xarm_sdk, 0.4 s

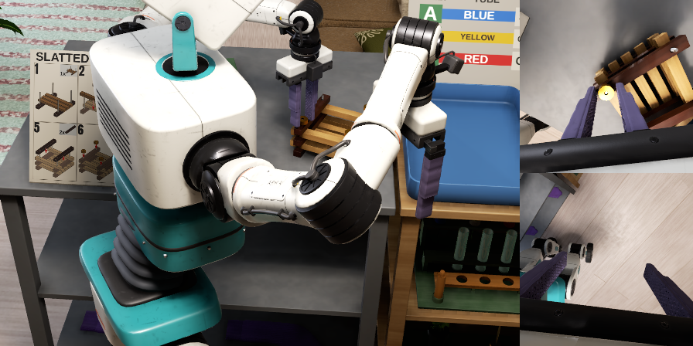R 294 -329 1186, 0 0 -100, 0 -100 0, 128. L 455 263 918, 0 0 -100, 98 21 0, 33. Base. Camera -392 -1202 2033, 36 71 -60, 89 -45 0
right.set_servo_cartesian([293.6, -328.5, 1186.4, -180.0, 0.0, -0.1])
right.set_gripper_position(850)
left.set_servo_cartesian([455.2, 263.4, 917.8, -180.0, 0.1, 102.0])
left.set_gripper_position(220)
base.move(0.0, 0.0, 0.0)

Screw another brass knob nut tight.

right.set_servo_cartesian([293.8, -328.5, 1186.4, -180.0, 0.0, -0.1])
left.set_servo_cartesian([454.9, 263.4, 917.8, -180.1, 0.1, 102.0])
left.set_gripper_position(1)
